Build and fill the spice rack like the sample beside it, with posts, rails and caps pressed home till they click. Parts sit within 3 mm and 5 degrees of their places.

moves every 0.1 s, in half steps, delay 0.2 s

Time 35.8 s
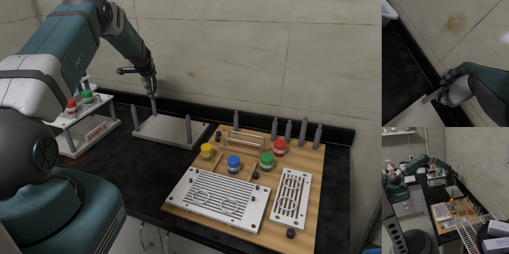C532 R452619506500600507511493599032t515524625i524571625m506572625e445524398

R559452455498510501500
R582472440497514500500
R592492433497516500500
R596500432497516500500
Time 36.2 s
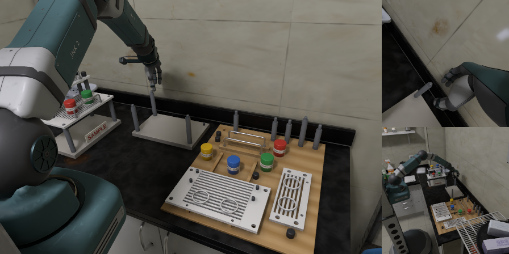C532 R460609499500600506516494598042t515518624i524575626m506575625e447514393

R598506434497518500500
R602508436497518500500
R603506437498518501500
R604506439497520500500
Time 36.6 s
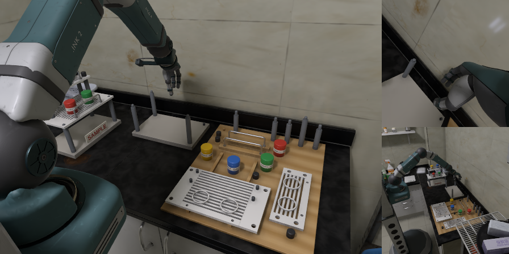C532 R477608487501600505526495596042t515518624i524576626m506575625e455505387

R606506442497520500500
R607508444497520500500
R607508446497520500500
R608506448500520500500
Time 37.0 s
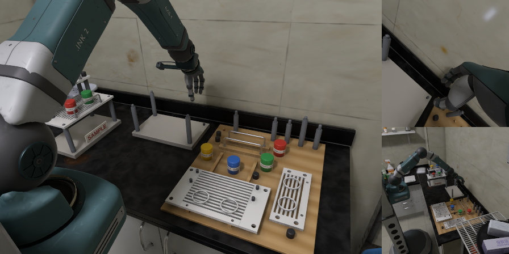C532 R501610473501600504541496591042t515518624i524576626m506575625e463502382

R609506450499520498500
R611506451497518500500
R612506453497518500500
R614506456500520500500
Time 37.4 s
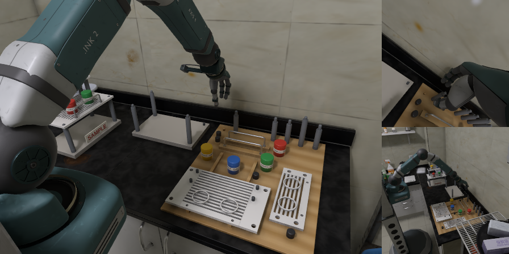C532 R522611463501600503554497584042t515518624i524576626m506575625e472503378

R614506459500518500500
R613506462498518501500
R614506463498516501500
R616506465500516500500
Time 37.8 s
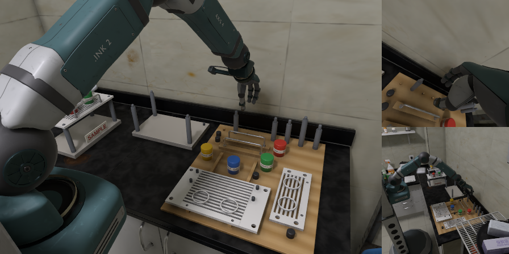C532 R545613454501600502564498576042t515518624i524576626m506575625e482508374

R614506466500516500500
R612506467500514500500
R606506472500512500500
R595506475500512500500
